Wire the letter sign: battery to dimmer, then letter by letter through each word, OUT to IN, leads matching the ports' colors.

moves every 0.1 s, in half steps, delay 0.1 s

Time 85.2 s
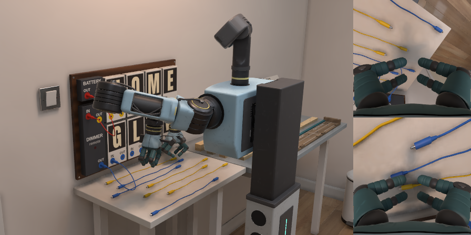C515 R496677717498600502410499456018t519483609i519517609m481517609r481483609e570602726 L473650619489599489477486404018t519517609i519483609m481483609r481517609e448569561

R496500499500550500500e491498497
R494498499500550500500
R492498499498548500500
R494500499498548500500
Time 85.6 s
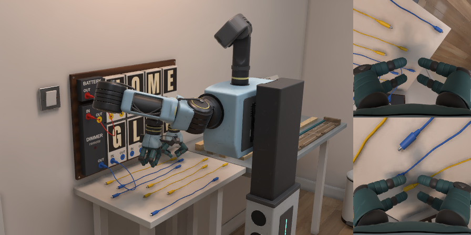C515 R495677717499600502401499484018t519483609i519517609m481517609r481483609e569602726 L473650619489599489477486404018t519517609i519483609m481483609r481517609e448569561

R494500501498548500500
R494500503500550500500
R494498503500548500500
R494500503500548500500
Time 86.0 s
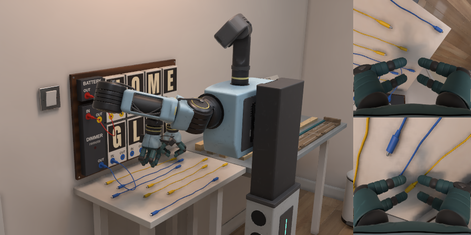C515 R494677717500600501401499514018t519483609i519517609m481517609r481483609e568603725 L473650619489599489477486404018t519517609i519483609m481483609r481517609e448569561

R494500503498548500500
R494500503498548500500
R495498505500548500500
R495498505500548500500e491498497
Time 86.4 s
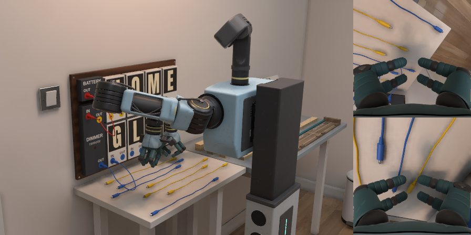C515 R492678718500600500409500542018t519483609i519517609m481517609r481483609e567605724 L473650619489599489477486404018t519517609i519483609m481483609r481517609e448569561

R497498505500544500500
R497498505500538500500
R498500502500524500500
R500500500500512502500
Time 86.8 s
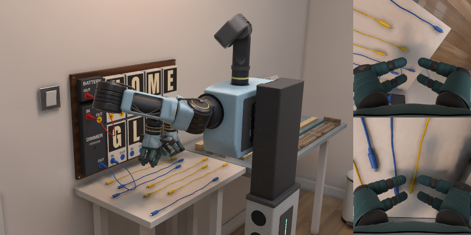C515 R491678719501600500421500562018t519483609i519517609m481517609r481483609e566604724 L473650619489599489477486404018t519517609i519483609m481483609r481517609e448569561

hold
R502498500
R502498500500500500500
hold
R500502498500504500500
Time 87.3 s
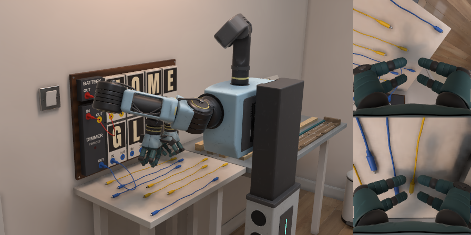C515 R491678719500600500423500563018t519483609i519517609m481517609r481483609e566604724 L473650619489599489477486404018t519517609i519483609m481483609r481517609e448569561

R498512498500514500500
R496520499498518500500
R498526498
R500528498
